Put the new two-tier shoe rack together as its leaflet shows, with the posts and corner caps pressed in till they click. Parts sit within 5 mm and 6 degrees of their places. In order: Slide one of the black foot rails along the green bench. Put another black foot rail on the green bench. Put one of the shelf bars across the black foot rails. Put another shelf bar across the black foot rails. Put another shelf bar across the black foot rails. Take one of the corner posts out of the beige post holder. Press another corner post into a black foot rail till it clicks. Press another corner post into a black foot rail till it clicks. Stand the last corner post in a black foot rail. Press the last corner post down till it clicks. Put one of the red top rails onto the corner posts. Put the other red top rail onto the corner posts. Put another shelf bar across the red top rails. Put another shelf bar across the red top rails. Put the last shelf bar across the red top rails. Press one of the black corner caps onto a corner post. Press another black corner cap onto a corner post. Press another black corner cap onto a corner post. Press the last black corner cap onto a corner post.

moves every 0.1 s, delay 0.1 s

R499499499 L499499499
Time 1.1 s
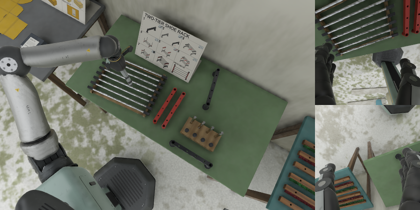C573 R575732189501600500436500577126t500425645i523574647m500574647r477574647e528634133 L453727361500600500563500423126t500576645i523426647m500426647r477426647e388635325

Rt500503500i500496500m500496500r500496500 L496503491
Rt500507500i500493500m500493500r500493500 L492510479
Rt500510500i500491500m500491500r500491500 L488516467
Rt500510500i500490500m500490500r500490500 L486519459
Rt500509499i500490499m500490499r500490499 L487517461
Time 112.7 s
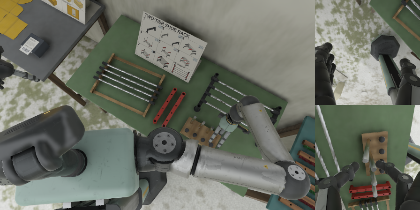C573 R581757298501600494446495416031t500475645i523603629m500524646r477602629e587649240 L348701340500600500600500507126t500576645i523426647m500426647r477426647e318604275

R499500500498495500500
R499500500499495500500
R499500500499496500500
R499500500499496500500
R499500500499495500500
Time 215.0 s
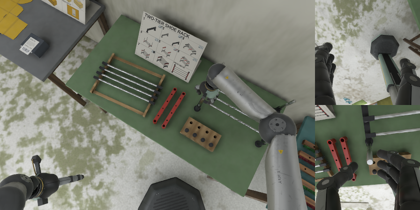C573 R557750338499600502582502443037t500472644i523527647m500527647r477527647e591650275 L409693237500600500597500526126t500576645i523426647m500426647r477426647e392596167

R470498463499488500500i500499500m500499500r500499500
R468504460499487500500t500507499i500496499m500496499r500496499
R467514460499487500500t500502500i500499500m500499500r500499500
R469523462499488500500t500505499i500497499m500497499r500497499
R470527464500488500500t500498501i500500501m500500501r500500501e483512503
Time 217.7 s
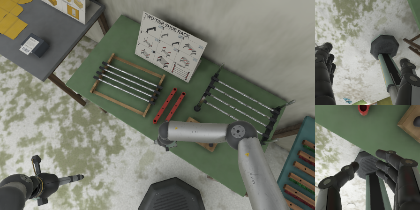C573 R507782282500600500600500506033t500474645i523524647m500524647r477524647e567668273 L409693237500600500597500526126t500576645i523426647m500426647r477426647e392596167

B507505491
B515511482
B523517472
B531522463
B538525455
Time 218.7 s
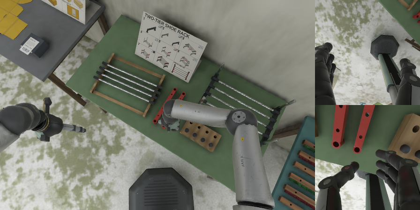C573 R513782309500600500598500481033t500474645i523524647m500524647r477524647e569668285 L407693288500600500600500501126t500576645i523426647m500426647r477426647e374595226

B554535436
B553534438
B551533440
B547531445
B540527453
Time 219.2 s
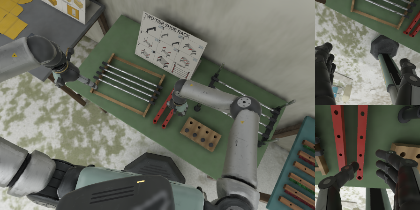C573 R525782332500600500591500458033t500474645i523524647m500524647r477524647e574668295 L417693337500600500597500477126t500576645i523426647m500426647r477426647e370595284

B534523460
R501498496 B527518467
B520514475
B511508486
hold
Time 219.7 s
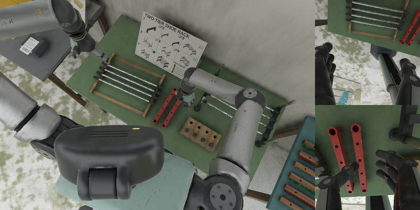C573 R535782344500600500584500445033t500474645i523524647m500524647r477524647e578668301 L429693366500600500593500463126t500576645i523426647m500426647r477426647e374595320

hold
hold
hold
hold
hold
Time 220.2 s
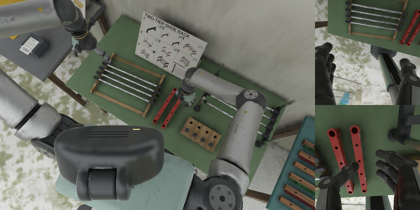C573 R535782344500600500584500445033t500474645i523524647m500524647r477524647e578668301 L429693365500600500593500463126t500576645i523426647m500426647r477426647e375596320

hold
hold
hold
R500500498 L501500497
R501506499e498507501 L501506498e503506503
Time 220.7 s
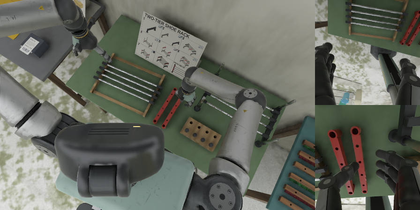C573 R535782344500600500584500445033t500474645i523524647m500524647r477524647e578668301 L429693366500600500593500463126t500576645i523426647m500426647r477426647e375596320

R501514499e499515501 L500514499e503514502
R500519499e499521501 L500518500e502520501
R500517499e499519501 L501516499e502519502
R501511499e499513500 L501511498e502513502
hold
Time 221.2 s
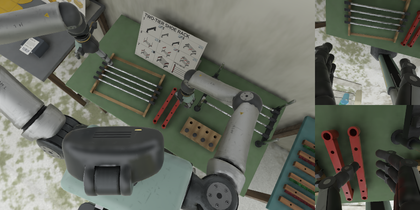C573 R535789344500600500584500445033t500474645i523524647m500524647r477524647e578675301 L429700366500600500593500463126t500576645i523426647m500426647r477426647e375603320

hold
R500499498
hold
hold
R487500498499500499500
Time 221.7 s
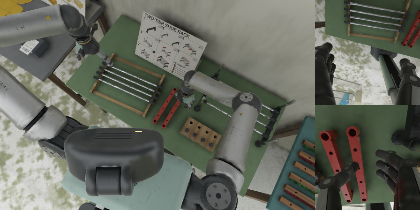C573 R535790344500600500584500445033t500474645i523524647m500524647r477524647e578676301 L429702366500600500593500463126t500576645i523426647m500426647r477426647e375604320

R473499497499500498500
R461498497498499496500
R456498497498499496500
R454499496498500496500
R458501496498500496500
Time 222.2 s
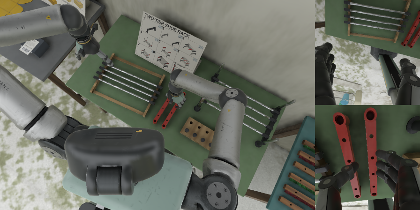C573 R517790343505600496584494446033t500474645i523524647m500524647r477524647e560679308 L429702366500600500593500463126t500576645i523426647m500426647r477426647e375604320

R472506497
R487510498500500499500
R498508499
hold
R501499499500500500500
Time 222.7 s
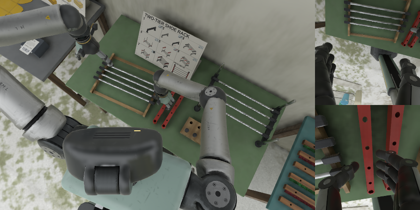C573 R507794343508600495584490446033t500474645i523524647m500524647r477524647e550682309 L429702366500600500593500463126t500576645i523426647m500426647r477426647e375604320

hold
R500500499
R501507498
R502515497
R503518498
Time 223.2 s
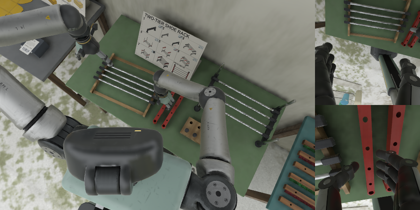C573 R507795343508599494584490446033t500474645i523524647m500524647r477524647e549683309 L429702366500600500593500463126t500576645i523426647m500426647r477426647e375604320

R503518498t500502500i500497500m500497500r500497500
R501510498t500505500i500494500m500494500r500494500
R500504498t500505500i500494500m500494500r500494500
Rt500505500i500494500m500494500r500493500
Rt500505500i500494499m500494499r500493499
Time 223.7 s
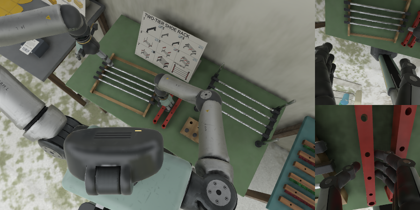C573 R508803342508599494584490446025t500477645i523520647m500520647r477520647e547688308 L429702366500600500593500463126t500576645i523426647m500426647r477426647e375604320

Rt500505500i500494499m500494499r500493499
Rt500501500i500499500m500499500r500498500
Rt500509497i500496499m500496499r500496499
Rt500517493i500492497m500492497r500492497
Rt500522490i500489496m500489496r500488495
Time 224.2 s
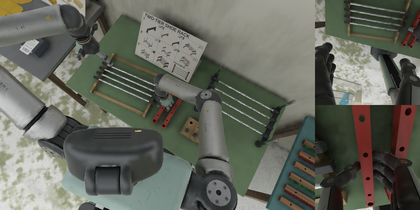C573 R508803342508600494584490446019t500479646i523516647m500516647r477516647e547688308 L429702366500600500593500463126t500576645i523426647m500426647r477426647e375604320

Ri500489495
Rt500521490i500488495m500488495r500487495
Rt500521491m500488496
R500497498i500488496
R501485498
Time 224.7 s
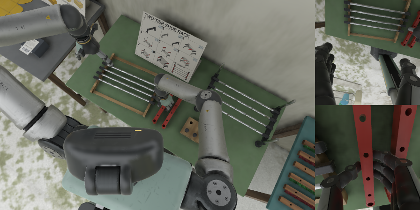C573 R508803342508600494584490446016t500481645i523515646m500515647r477515647e547688308 L429702366500600500593500463126t500576645i523426647m500426647r477426647e375604320

R501472499
R502466500
R507465501
R516464504
R526464508
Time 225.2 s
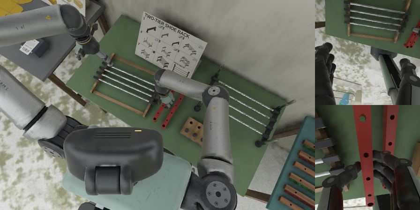C573 R509787343508600495584490446016t500481645i523515647m500515647r477515647e556677310 L429702366500600500593500463126t500576645i523426647m500426647r477426647e375604320

R534465512
R538466513
R540466514e521468498
R541465515e518464498
R540465515e517468496
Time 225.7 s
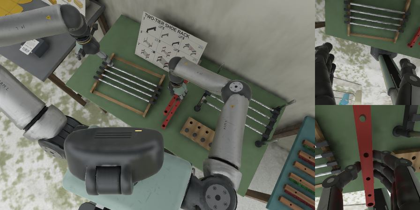C573 R527770349508600495584490446016t500481645i523515647m500515647r477515647e567665308 L430702366500600500593500463126t500576645i523426647m500426647r477426647e375604320

R540466514e514467495
R541465514
R541465515500499500500
R541466514
R541468514
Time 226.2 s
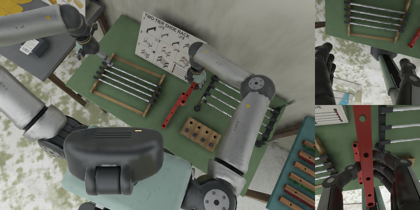C573 R549752358508600495584490447016t500481645i523515647m500515647r477515647e576648304 L429702366500600500593500463126t500576645i523426647m500426647r477426647e375604320

R543477515
R542490515
R531502511
R516510505
R505509500
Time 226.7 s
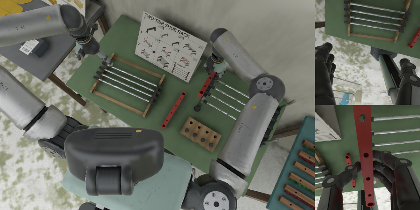C573 R570743366508600495584490447016t500481645i523515647m500515647r477515647e579643303 L430702366500600500593500463126t500576645i523426647m500426647r477426647e375604320

hold
hold
hold
hold
hold
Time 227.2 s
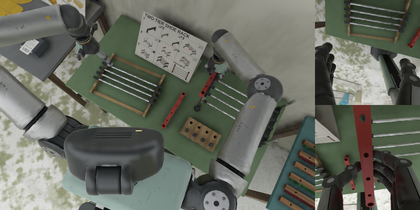C573 R571746366508600495584490447016t500481645i523515647m500515647r477515647e579645303 L429702366500600500593500463126t500576645i523426647m500426647r477426647e374604320

hold
R501500498
hold
hold
hold
R501499497
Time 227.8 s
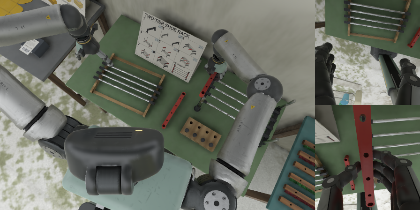C573 R571746366508600495584490447016t500481645i523515647m500515647r477515647e579645303 L429702366500600500593500463126t500576645i523426647m500426647r477426647e374604320

R503500496
R505501496
R506501496
R505501495500499500500
R505501495
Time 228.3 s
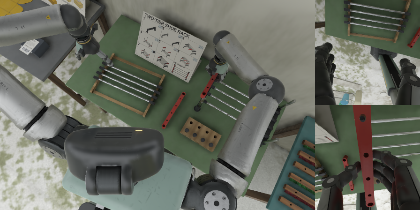C573 R573747365508600495585490448016t500481645i523515647m500515647r477515647e581645302 L430702366500600500593500463126t500576645i523426647m500426647r477426647e375604320

R505501496
R504502496
R502503497
R501504498
R501504498
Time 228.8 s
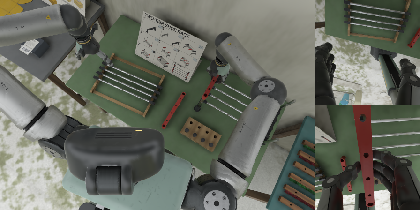C573 R574749364508600495585490448016t500481645i523515647m500515647r477515647e582646301 L430702366500600500593500463126t500576645i523426647m500426647r477426647e374604320

R501504498
R501504498
R500505498
R500505498
R500505498
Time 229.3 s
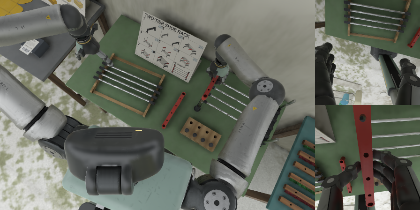C573 R574752364508600495585490448016t500481645i523515647m500515647r477515647e581648302 L429702366500600500593500463126t500576645i523426647m500426647r477426647e375604320

R500505498
R500504499
R500504499
R500505498
R500505498
